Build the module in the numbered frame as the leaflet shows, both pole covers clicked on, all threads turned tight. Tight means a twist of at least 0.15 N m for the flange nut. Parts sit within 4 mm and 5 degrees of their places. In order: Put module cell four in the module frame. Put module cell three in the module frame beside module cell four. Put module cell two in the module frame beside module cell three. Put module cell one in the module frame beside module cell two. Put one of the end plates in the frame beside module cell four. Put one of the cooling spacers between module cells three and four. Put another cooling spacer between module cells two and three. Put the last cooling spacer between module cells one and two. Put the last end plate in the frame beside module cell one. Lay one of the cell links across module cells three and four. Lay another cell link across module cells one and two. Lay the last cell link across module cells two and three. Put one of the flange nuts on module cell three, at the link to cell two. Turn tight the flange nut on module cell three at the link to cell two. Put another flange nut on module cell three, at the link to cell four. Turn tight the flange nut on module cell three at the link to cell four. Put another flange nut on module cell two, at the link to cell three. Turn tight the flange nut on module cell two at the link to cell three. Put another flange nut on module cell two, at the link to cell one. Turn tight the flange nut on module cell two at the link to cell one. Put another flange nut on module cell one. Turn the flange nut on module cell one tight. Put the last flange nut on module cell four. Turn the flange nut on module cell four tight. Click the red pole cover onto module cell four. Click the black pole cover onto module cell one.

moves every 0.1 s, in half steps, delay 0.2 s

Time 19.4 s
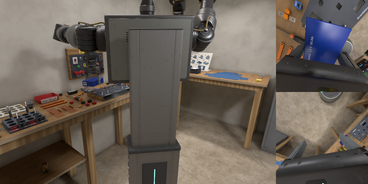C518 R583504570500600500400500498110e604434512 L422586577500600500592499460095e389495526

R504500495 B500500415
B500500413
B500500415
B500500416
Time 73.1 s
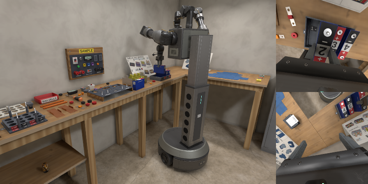C518 R625504816500600500414500449110e674433775 L565588753500600499565501576040e520486727

L501494498
hold
hold
hold
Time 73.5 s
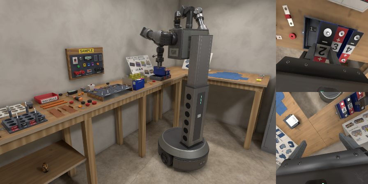C518 R625504816500600500414500449110e674434775 L565589753500600499565501576040e520488727

L501492498
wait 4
L501492498
hold
L501492496
hold
hold
hold
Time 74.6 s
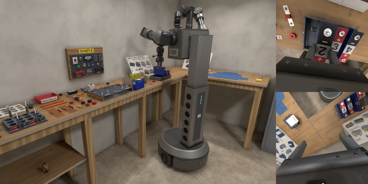C518 R625504816500600500414500449110e674434775 L565589753500600499565501576040e520487727

Re504494506 L503498499506498502500
L504504500509498506500
L505508498
L503508497
L503500497
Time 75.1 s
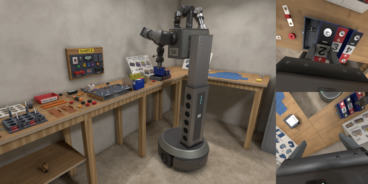C518 R625504816500600500414500449110e674433775 L566591753497600503565499576040e522488728

L504496495
L504494495
L501496496
L501500498
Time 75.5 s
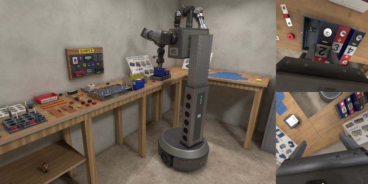C518 R625504816500600500414500449110e674433775 L566592752497600503564499576040e522489728

L500504500
L499516502497500497500
L497528503494500493500
L495532502
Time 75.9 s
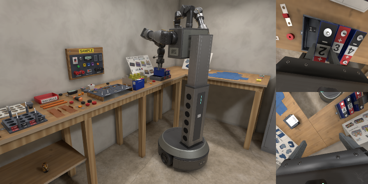C518 R625504816500600500414500449110e674433775 L566594753497600503565500576040e522491728

L498528499
L501518498
L503508499
L501500498
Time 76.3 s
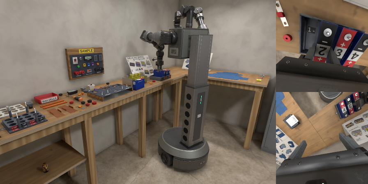C518 R625504816500600500414500449110e674433775 L565601753500600500565500576040e521497729

L500496500
hold
hold
hold
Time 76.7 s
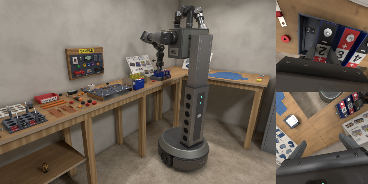C518 R625504815500600500414500449110e674433775 L565602753500600500565500576040e521498729

L501500498500500500510
L501500498500500500506
hold
hold
hold
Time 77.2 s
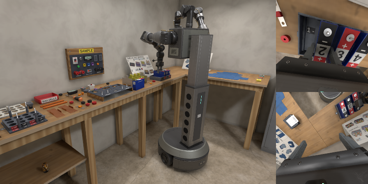C518 R625504815500600500414500449110e674433775 L565602753500600501565500576049e521498729

hold
L500500500
hold
hold
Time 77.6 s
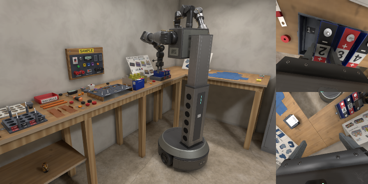C518 R625504815500600500414500449110e674433775 L565602753500600500565500576046e521498729

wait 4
L500500500
hold
hold
R488520487500488500497 L500474500
R474540473500474500492 L500442500
R459564456500460500500 L498404499e490422487
R450574448500452500492 L493390491e485410479
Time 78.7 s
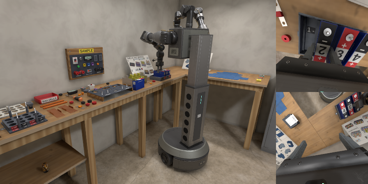C518 R623507813500600500418500443103e675434777 L565597753500600501565500576046e521495728

R443588438500444500500 L468408461e459420462
R436598434500436500494 L441442427
R431602429500434500500 L417474400
R429602429500434500493e437534524 L411490393
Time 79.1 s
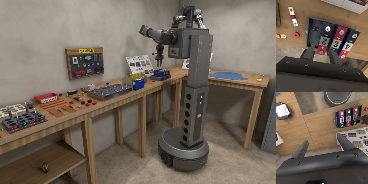C518 R613524802501600500443501418089e670440781 L560580747500600501565500576046e513480722

R429602429499436502500e428536519 L411498393
R433602430499436502494e419540515 L422498400
R437602432499436502500e411548512 L438498417
R437600432499434502493e405552505 L455496439
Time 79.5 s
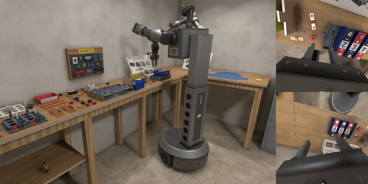C518 R598546787501600500489500401076e656447785 L542579725500600501564499576046e496478707

R435602431500434500500e399558499 L475498466
R436602434500436500496e398562492
R440594439500442500500e408560489
R449582445499448502497e418556484
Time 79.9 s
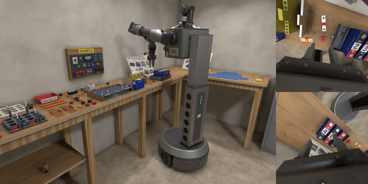C518 R587563776501600501527500404065e637458785 L538579719500600501565499576046e489478699

R458566455499458502500e434546482 L502500501
R467552463499466502500
R481530477500480500500
R491512490
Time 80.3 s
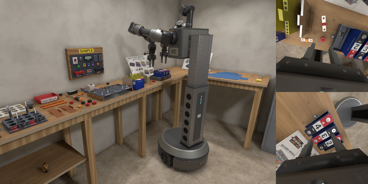C518 R578577766500600500554500416062e623467782 L538579719500600500565500576046e489478699

hold
hold
hold
hold
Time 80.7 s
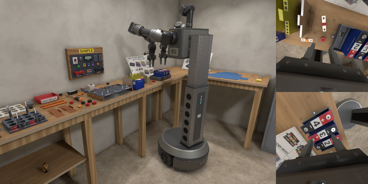C518 R577579765500600500557500418062e621468781 L538579719500600500565500576046e489478699

hold
B500500495
B500500486
B500500475
R503500503 B500500464
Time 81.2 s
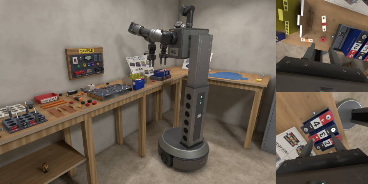C518 R578579766500600500556500417062e623468781 L538579720500600501566500575046e490478701

R505500504 B500500455
L503500503 B500500446
B500500438
B500500431
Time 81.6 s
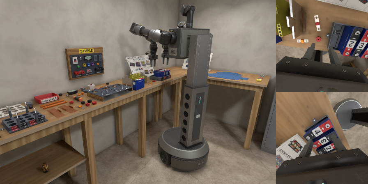C518 R592579771500600500546500411062e638468781 L546579731500600500574500567046e496478718

R503500499 B500500425
B500500421
B500500418
L503498499 B500500416
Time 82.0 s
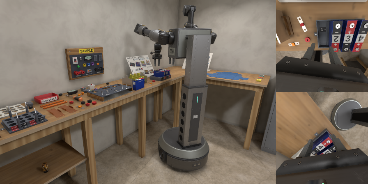C518 R616579776500600500526500403062e663468776 L563579746500600500587500550046e511478744

B500500416
B500500415
B500500417
B500500420
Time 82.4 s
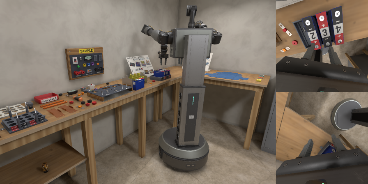C518 R640579776500600500505500400062e690468764 L582579758500600500595500531046e534478769

B500500426
L498500499 B500500431
B500500439
B500500446
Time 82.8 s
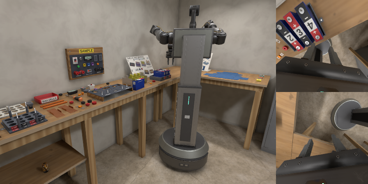C518 R668579769500600500480500402062e710468748 L607579766500600500600500506046e560478787

B500500455
L498500499 B500500465
R497498501 B500500475
B500500485
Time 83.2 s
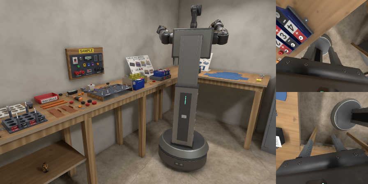C518 R682579763500600500467500405062e721468736 L622579767500600500600500493046e577478795

R495500502 L496500500 B498500495
B493500500
B483500501
B472500500
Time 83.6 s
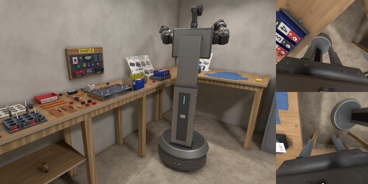C518 R684579761500600500465500406062e722469733 L624579767500600500600500490046e580478795

B461500500
R497494490 B452500500
B444500500
B438500500
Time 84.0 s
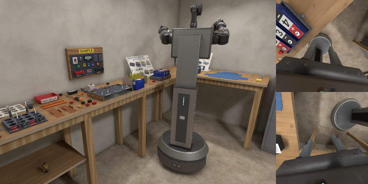C518 R678579748500600500465500406062e716469720 L617579754500600500600500490046e574478782

B433500500
B430500500
B429500500
B428500500
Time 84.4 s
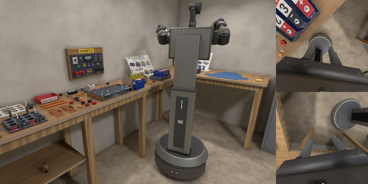C518 R668579727500600500465500406062e705468695 L608579733500600500600500490046e562478758

B429500500
B433500500
B438500500
B444500500
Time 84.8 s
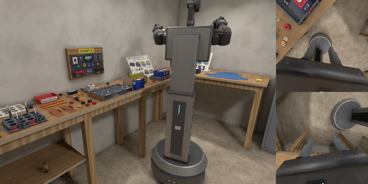C518 R656578699500600500465500406062e693468669 L595579705500600500600500490046e550478731

B451500500
B460500500
B470500500
B481500500
